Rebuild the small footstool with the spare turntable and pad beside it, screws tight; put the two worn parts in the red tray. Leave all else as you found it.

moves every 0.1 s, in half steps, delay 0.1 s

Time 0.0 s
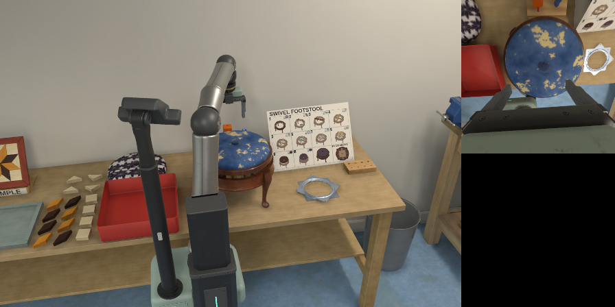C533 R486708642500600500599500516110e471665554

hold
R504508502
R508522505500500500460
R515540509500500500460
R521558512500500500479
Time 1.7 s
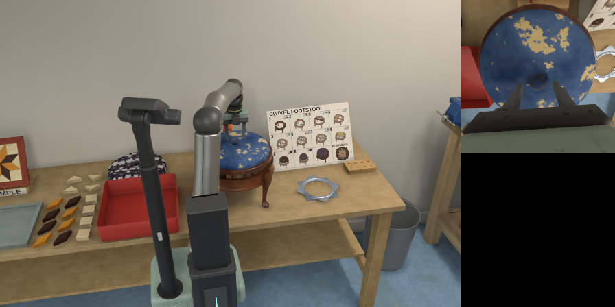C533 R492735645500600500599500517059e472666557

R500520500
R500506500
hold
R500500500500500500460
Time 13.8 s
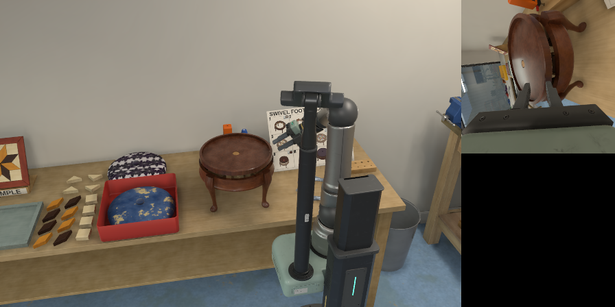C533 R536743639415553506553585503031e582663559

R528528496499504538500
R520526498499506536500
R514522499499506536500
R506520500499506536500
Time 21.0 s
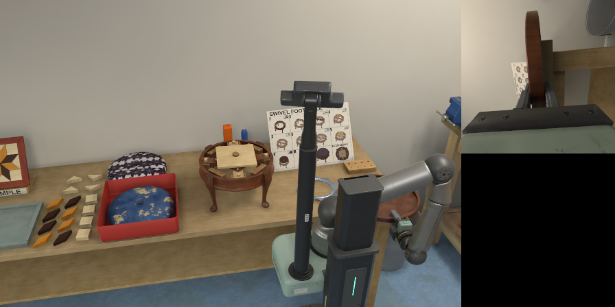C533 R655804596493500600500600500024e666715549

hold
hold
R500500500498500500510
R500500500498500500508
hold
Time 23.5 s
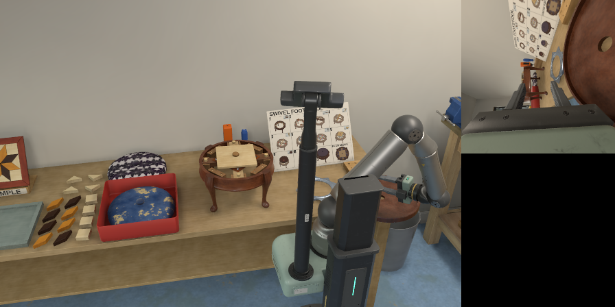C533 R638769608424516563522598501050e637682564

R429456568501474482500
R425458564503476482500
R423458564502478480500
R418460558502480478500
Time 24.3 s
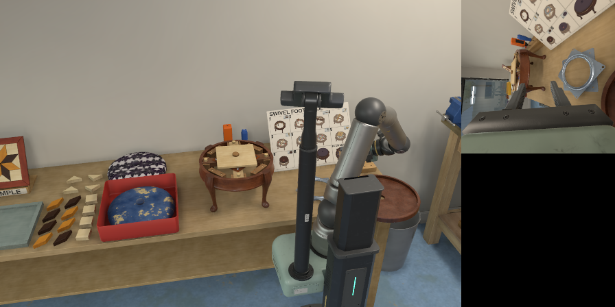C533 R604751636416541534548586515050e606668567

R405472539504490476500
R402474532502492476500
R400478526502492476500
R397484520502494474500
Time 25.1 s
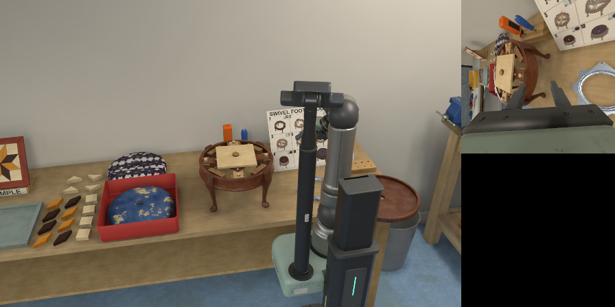C533 R560742648434571524575561525050e581662554

R394498498496500472500
R395498496496500472500
R397498496494500470500
R397498496492502471500
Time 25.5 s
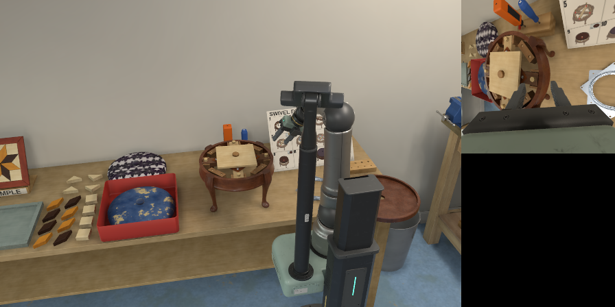C533 R537741648451584522586544524050e577662551

R395500494490502471500
R397502492488502469500
R399506494487504467500e499524616
R403512495485504467500e478536626
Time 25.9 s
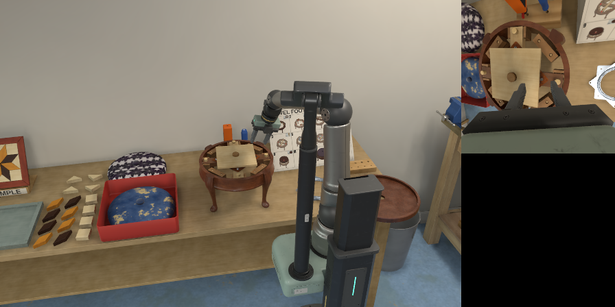C533 R514741646472595515594525521050e578664564

R413518497484504469500e451546622
R429528493484504473500
R455538493488502479500
R480534496493502488500
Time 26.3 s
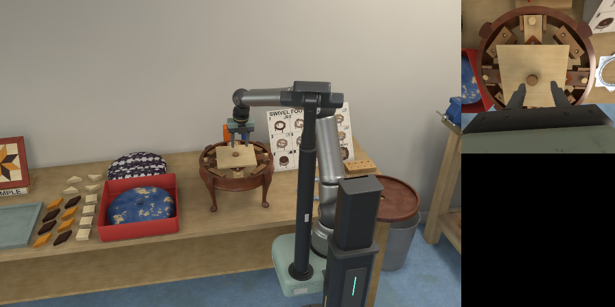C533 R495745645495600503598505517050e569673589

R492516499
R500502500498500500500
hold
R500500502500500500500
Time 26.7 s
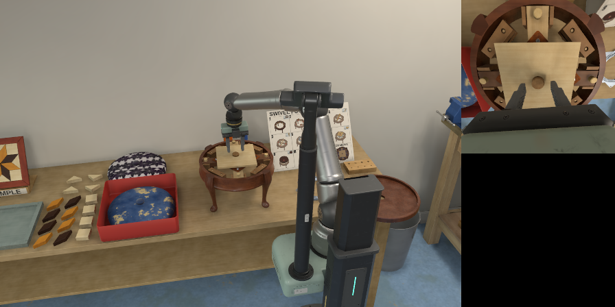C533 R492749645500600500599500516050e565676594

R500506500
R500516500
R500522498
R498522498
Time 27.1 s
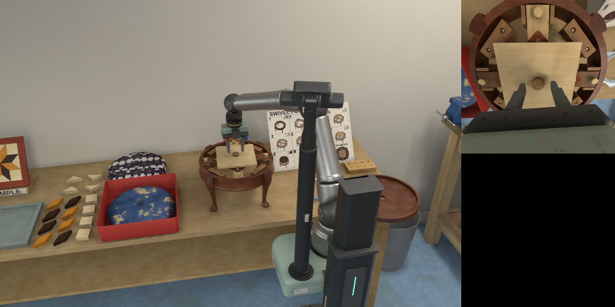C533 R492751645500600500599500516050e565676595

R498516500
hold
hold
R500500498500500500460
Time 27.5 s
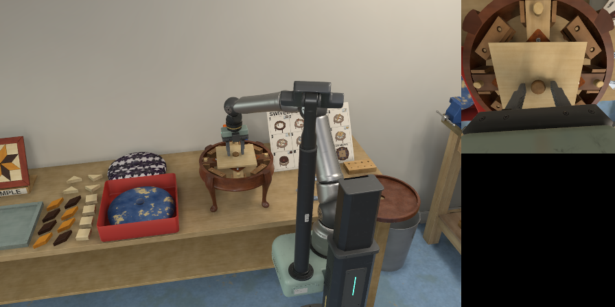C533 R492754645500600500599500516050e565677595

R500500500500500500460
R500500500500500500461
hold
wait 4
R500484500
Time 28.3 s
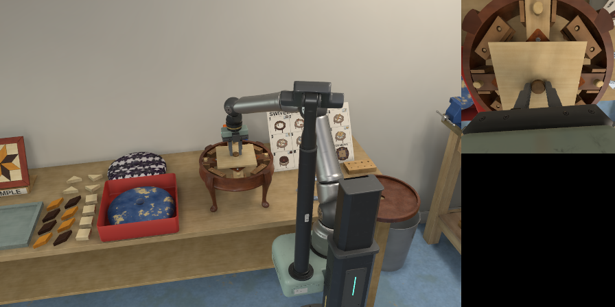C533 R492754645500600500599500516029e565677595

R502468500
R518454499
R540448497
R572458494
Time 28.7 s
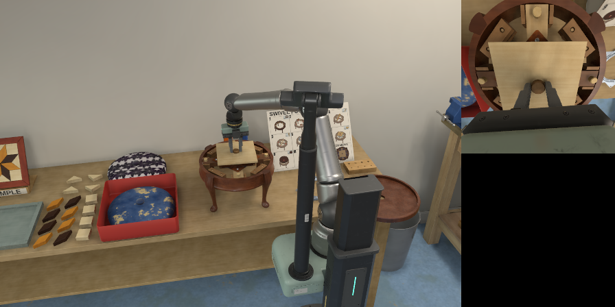C533 R493749644500600500599500516029e566675593

R596476493
R608490492
R608496492
R608502492500500500500
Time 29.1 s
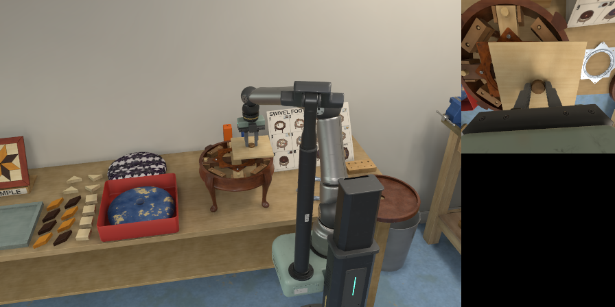C533 R512743643500600500599500516029e575668580

R610504492
R608504490
R608506492
R608510492
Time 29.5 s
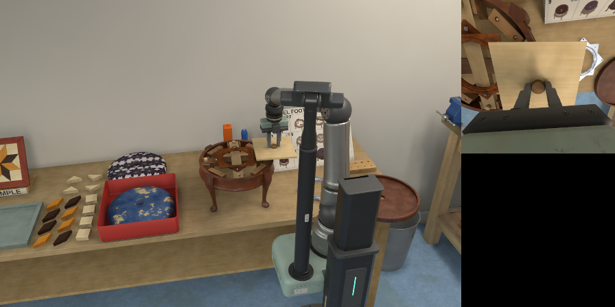C533 R536744641500600500599500516029e578664564

R608514492
R606518492
R606524492
R604530492
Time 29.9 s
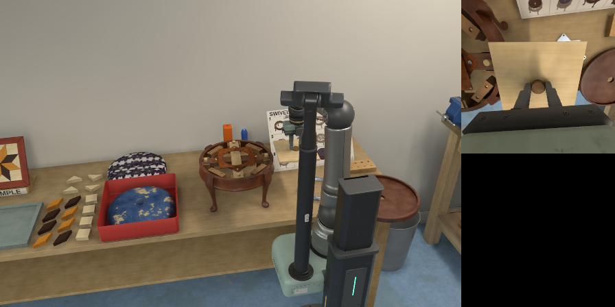C533 R560747639500600500599500516029e578662554

R604532490
R602534490
R602536492
R602538492
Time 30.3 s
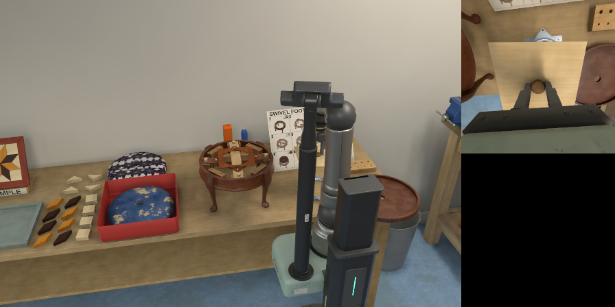C533 R582754637500600500599500516029e579662553

R602538490
R599538488
R599538488
R599540486
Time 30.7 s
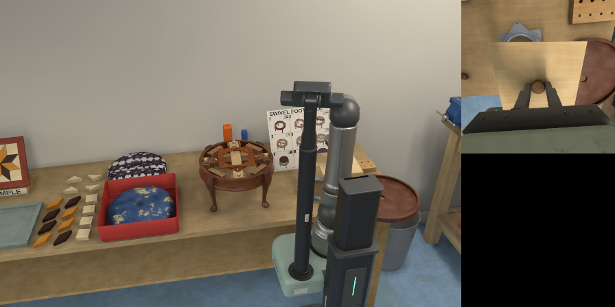C533 R605763635500600500599500516029e584663557

R599544484
R597546482e548510528
R595546479
R592550477
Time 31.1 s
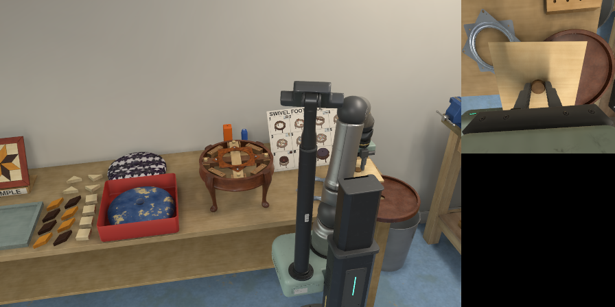C533 R626773632500600500599500516029e593664564

R589554479
R583562480
R571566482
R545558488
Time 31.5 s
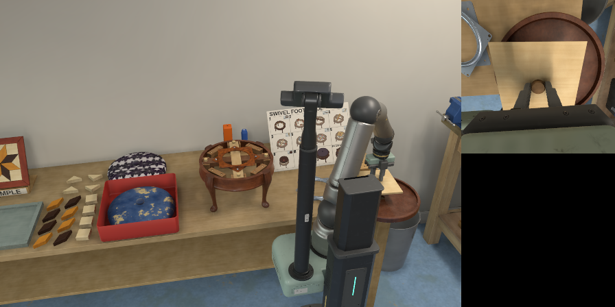C533 R646785627500600500599500516029e606668571

R520544494
R504524498
hold
hold
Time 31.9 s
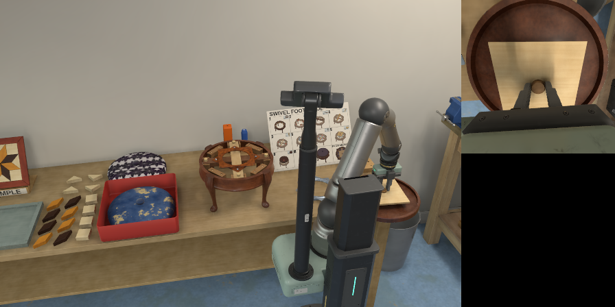C533 R653795625500600500599500516029e613672575

R500498500
R500500500
R500510500
R500520500
R500522502
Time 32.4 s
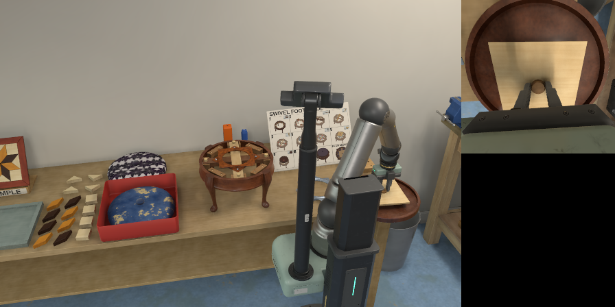C533 R652796625500600500599500516029e614673576

R500516500
R500510500
R500502500
hold
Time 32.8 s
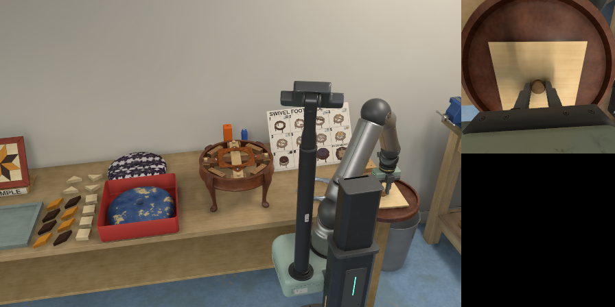C533 R652800625500600500599500516029e616674578

hold
R500502500500500500516
hold
hold
hold
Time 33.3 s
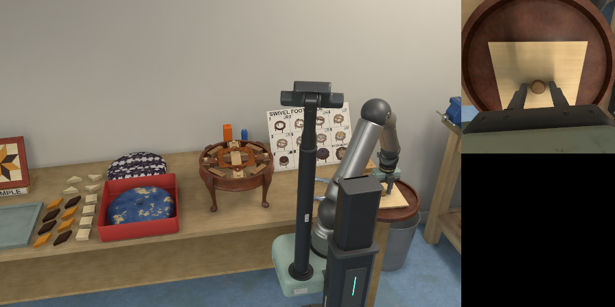C533 R652800625500600500599500516045e616674578

R498488500
R496468500
R483450507502500500500
R455442519506500502500
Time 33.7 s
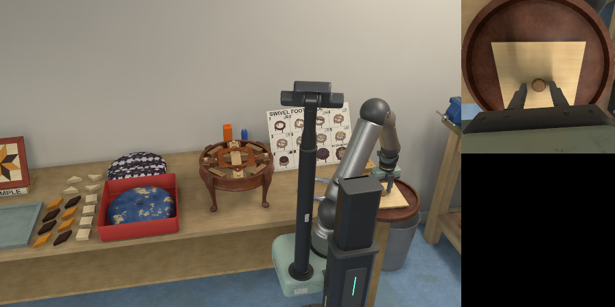C533 R652797625500600500599500516045e614673576

R428444532506502502525
R415452537506502502500
R407460539506500502500
R405464539508502501500
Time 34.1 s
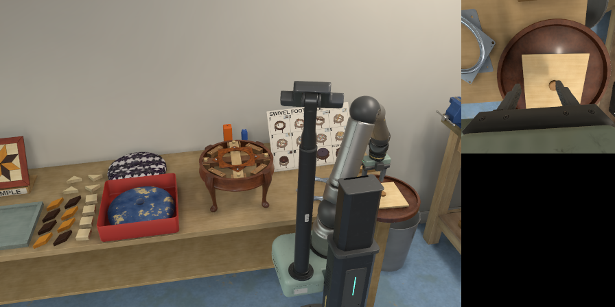C533 R638785631500600504599500516070e603668570

R403466540508502501500
R403468540506500502500
R403470542506500502500
R403470542506502502500
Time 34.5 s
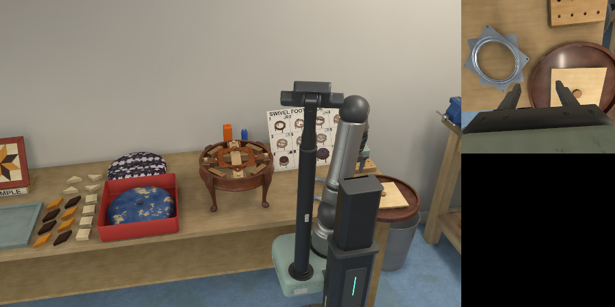C533 R617778640499600510599499515070e593665566

R403470540506502502500
R403470540508500501500
R403472542508500501500
R401470542506500502500
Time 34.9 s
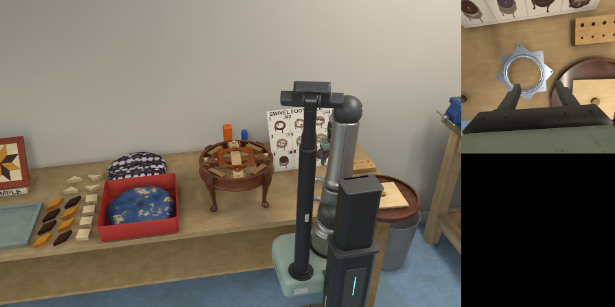C533 R596771649499599515599499514070e587664565

R403470540506500502500
R403470540508502503500
R403472542508502503500
R403472542506500502500
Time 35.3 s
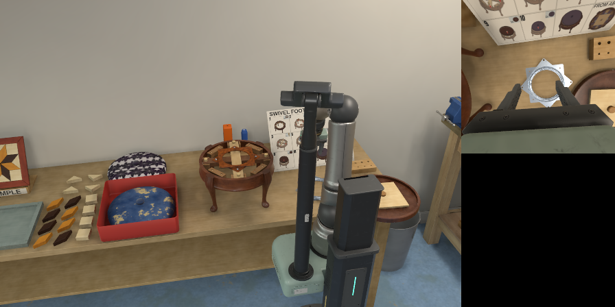C533 R574764658498598520599499513070e584664567

R403470540506500500500e497508534
R403470542506502502500
R403470542508502501500
R401472540508500501500
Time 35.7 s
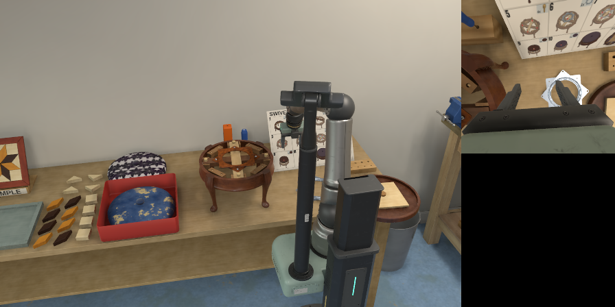C533 R553758667498597524599499512070e583666574

R403472540508500501500
R403472542506500502500
R401472540506500502500
R403474540508502501500
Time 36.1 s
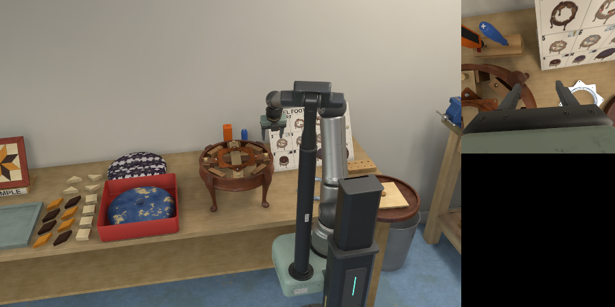C533 R531751676497595530599499511070e577670584

R403474540508502501500
R401474540508500501500
R401476542508500501500
R401478544508500501500
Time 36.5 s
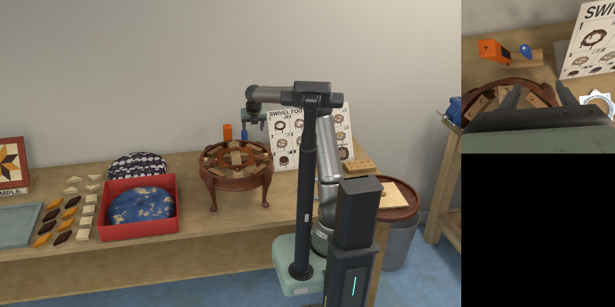C533 R509745685497594535599500510070e568676595

R403486546508500501500
R409498547508502501500
R429514544508502501500
R458526533
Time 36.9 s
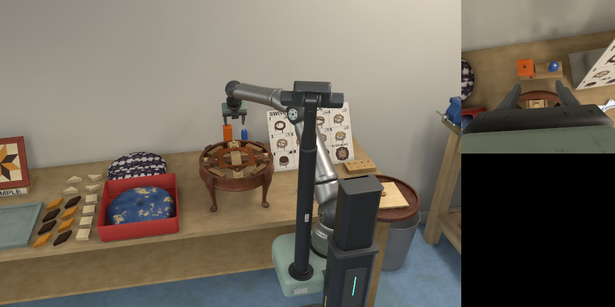C533 R488742694496592539600500509070e553688606

R483522519
R495512508
hold
R502500500502500500500
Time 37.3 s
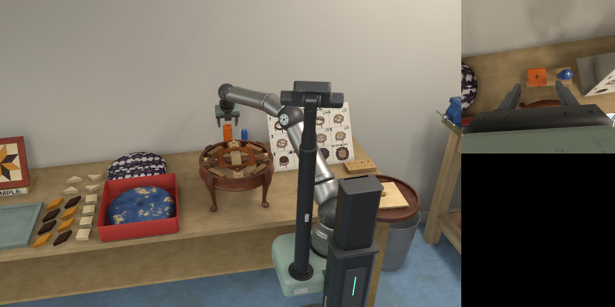C533 R482747699496591541600500509070e547694610

hold
hold
R499520510
R498542520
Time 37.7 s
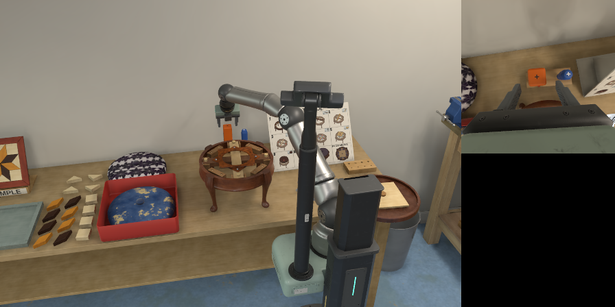C533 R482747699496591542600500509070e548694610

R494564529e496534528
R494574533e494540533
R496566530e490536525
R496548520
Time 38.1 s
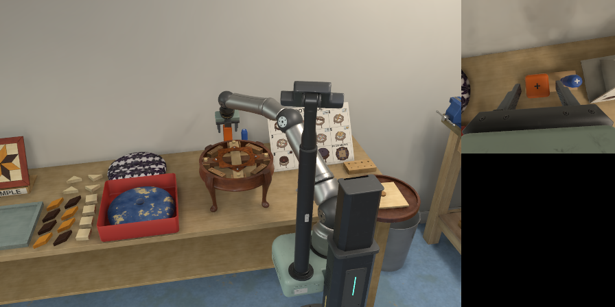C533 R482759705496591542600500509070e546700615

R497524510
R500508504
hold
R500500500
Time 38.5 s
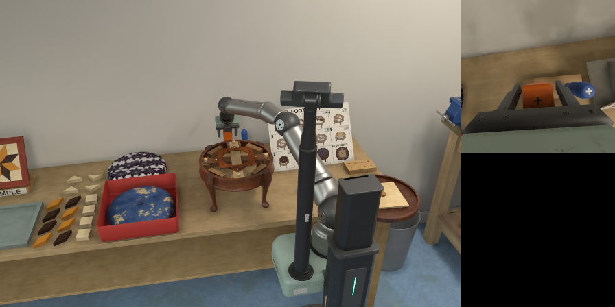C533 R481766708496591542600500509070e545704618

hold
R500500500500500500460
R500500500500500500460
R500500500500500500460
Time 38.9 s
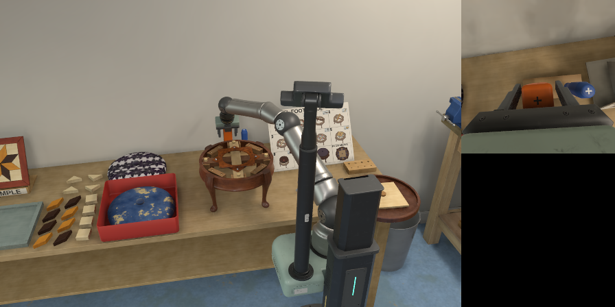C533 R481766708496591542600500509053e545704618

R500500500500500500460
R500500500500500500490
R500500500500500500490
R500500500500500500490
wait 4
R500478500
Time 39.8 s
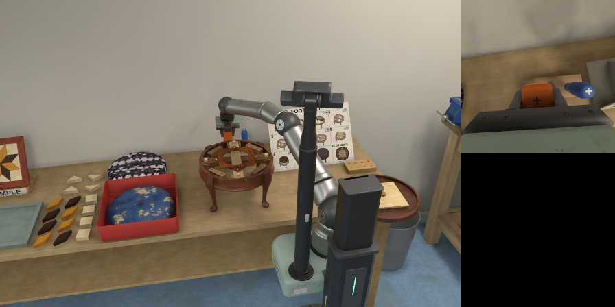C533 R481766708496591542600500509042e545704618

R500452500
R500422498
R500410498
R500420500
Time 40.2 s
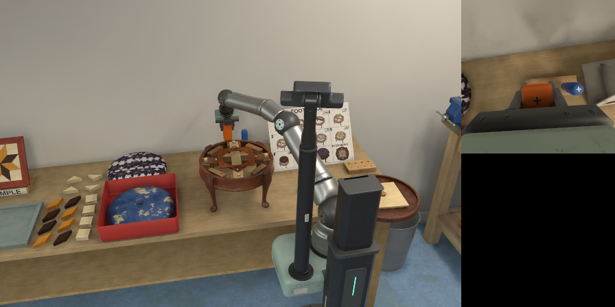C533 R481754708496591542600500509042e544703617

R500444500
R500472500
hold
hold
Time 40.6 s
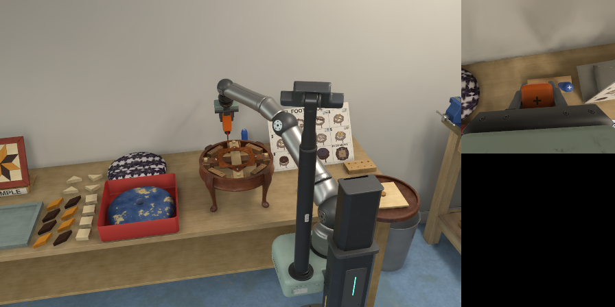C533 R481744708496591542600500509042e542704616

R500498500
hold
R502498498
R511506485500498500500
R520514470
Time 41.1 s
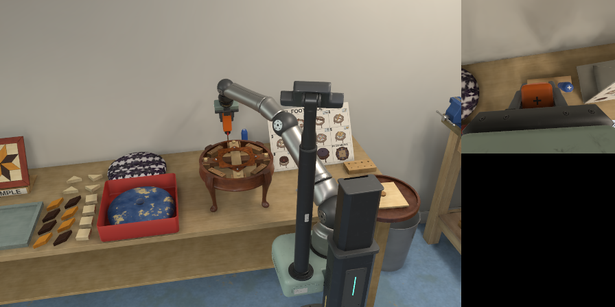C533 R481744707496591542600500509042e542703616

R523516456500498500500
R520516450
R515508457498498500500
R508502471
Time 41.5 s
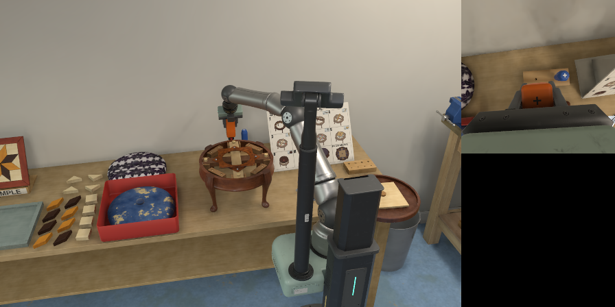C533 R486748698495590542599500511042e551692609

R502500480
R501498484
R499498488
hold
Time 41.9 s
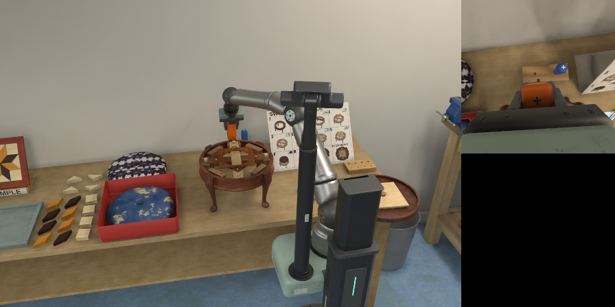C533 R486749694495591542599500511042e553688606

hold
hold
hold
R499494514500502500500
R498484526500504500500
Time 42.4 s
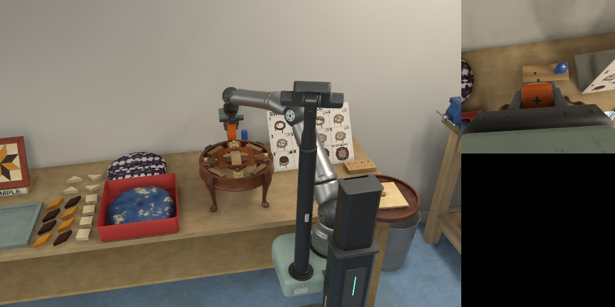C533 R486748694495591542599500511042e553688606

R500458526500510500500
R501428514502514500500
R502406498502518500500
R505400486500520500500
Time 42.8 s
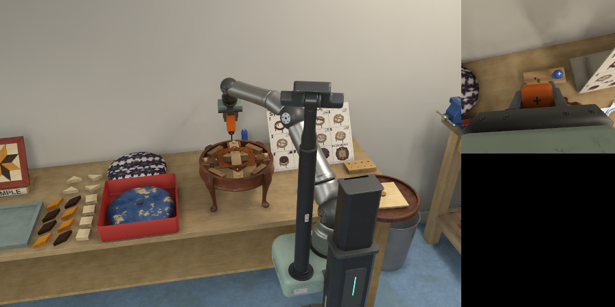C533 R486737699499591542600500503042e549691608

R508400471500520500500
R509406455500520500500
R511424433500522500500e505466465
R514446417500522500500e524448450
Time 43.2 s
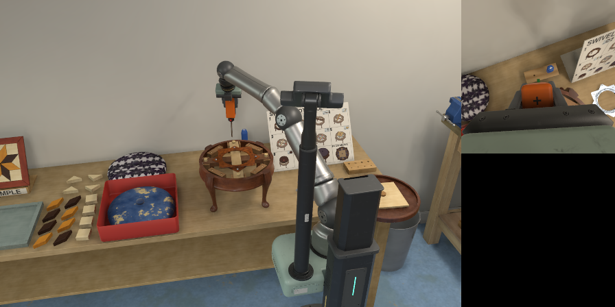C533 R488716691505591541599500487042e544691605

R515476411500520498500e533442437
R511502413500520498500e531448439
R509516437500514500500e525466456
R507518465498508500500e514482475
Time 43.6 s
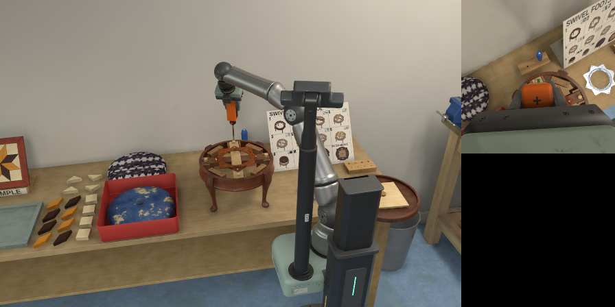C533 R490713672512590541596500472042e550679592

R503512488498504500500e505494492
R500504496
hold
hold
R498506500
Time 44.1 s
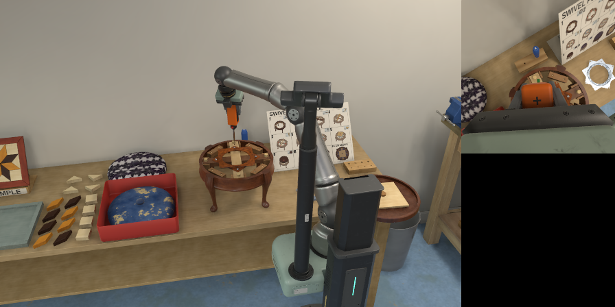C533 R491716670513591540595500470042e552677589

R498514500
R498516500
R500514500
R500514500
